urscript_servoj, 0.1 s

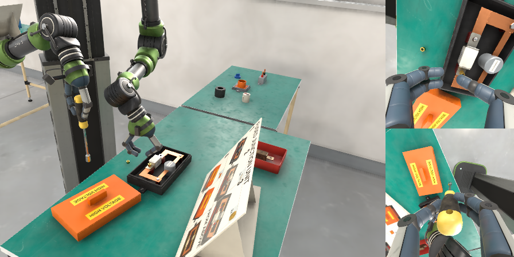R joints -43 -25 141 -18 -80 -155, 297 -65 266, 0 0 -100, -96 -27 0, 22, tips 0 -21 145, 12 16 146, -12 20 145. L joints -40 -20 105 -40 -84 -89, 317 115 72, 0 0 -100, 68 73 0, 21, tips 0 20 129, 12 -18 130, -12 -18 131. Torso joints 838. Base. Camera 1154 -188 685, -75 44 -49, 48 87 6
servoj([-0.7509, -0.4313, 2.4562, -0.3055, -1.3918, -2.7120]) # right
rq_move(211) # right
set_thumb([0.000, -0.021, 0.145]) # right
set_index([0.012, 0.016, 0.146]) # right
set_middle([-0.012, 0.020, 0.145]) # right
servoj([-0.7016, -0.3492, 1.8266, -0.7052, -1.4674, -1.5489]) # left
rq_move(212) # left
set_thumb([0.000, 0.020, 0.129]) # left
set_index([0.012, -0.018, 0.130]) # left
set_middle([-0.012, -0.018, 0.131]) # left
set_torso([0.838])
set_base([0.000, 0.000, 0.0000])

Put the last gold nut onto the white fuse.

servoj([-0.7502, -0.4302, 2.4565, -0.3052, -1.3930, -2.7130]) # right
rq_move(240) # right
set_thumb([0.000, 0.007, 0.132]) # right
set_index([0.012, -0.006, 0.136]) # right
set_middle([-0.012, -0.002, 0.136]) # right
servoj([-0.9293, -0.4765, 1.8905, -0.7101, -1.3194, -1.6278]) # left
rq_move(213) # left
set_thumb([0.000, 0.019, 0.129]) # left
set_index([0.012, -0.019, 0.131]) # left
set_middle([-0.012, -0.018, 0.130]) # left
set_base([0.000, 0.000, 0.0004])
